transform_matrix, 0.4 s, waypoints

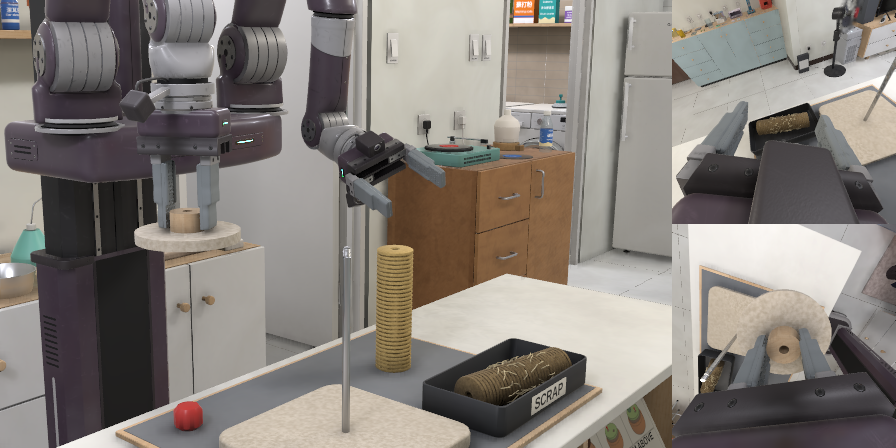R 430 -322 311, 1 0 -100, -91 -42 -1, 39. L 476 81 292, 91 -24 -33, -36 -86 -36, 90. Base. Camera 1158 -997 508, -59 78 -20, 79 61 0
right matrix: 0.424 -0.906 0.006 0.430 -0.906 -0.424 0.000 -0.322 0.003 -0.005 -1.000 0.311; gripper: 0.039
left matrix: 0.203 -0.357 0.912 0.476 -0.448 -0.862 -0.238 0.081 0.871 -0.361 -0.335 0.292; gripper: 0.090
base: 0.000 0.000 0.000

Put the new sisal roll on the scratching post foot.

right matrix: 0.424 -0.906 0.006 0.430 -0.906 -0.424 0.000 -0.322 0.003 -0.006 -1.000 0.311; gripper: 0.028
left matrix: 0.089 -0.279 0.956 0.438 -0.192 -0.947 -0.259 0.088 0.977 -0.160 -0.138 0.263
